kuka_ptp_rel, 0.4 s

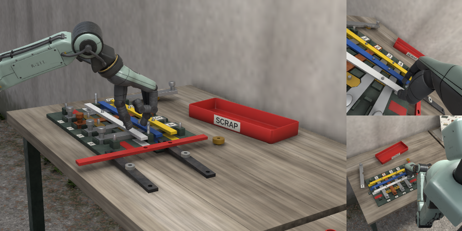R joints 35 2 109 18 -74 -27, 528 -220 51, 5 -1 -100, 99 -14 5, 11, tips 19 35 149, 21 77 150, 8 52 89, -13 48 80. Torso joints 745. Base. Camera -262 -1365 501, 59 75 -30, 78 -62 1

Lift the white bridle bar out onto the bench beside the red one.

PTP_REL {A1 0.00, A2 -0.01, A3 -0.68, A4 0.14, A5 0.53, A6 -0.27}
GRIP(10.7)
